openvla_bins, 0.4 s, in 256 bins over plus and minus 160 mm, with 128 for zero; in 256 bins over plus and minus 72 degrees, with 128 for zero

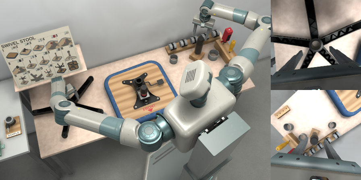R 427 -355 1943, 3 50 87, -90 -36 24, 70. L -433 88 1918, 4 49 87, 81 -52 26, 122. Base. Camera 1784, -4 -49 -87

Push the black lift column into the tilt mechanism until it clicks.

133 125 133 128 128 128 140 128 128 128 128 128 128 243 128 128 128
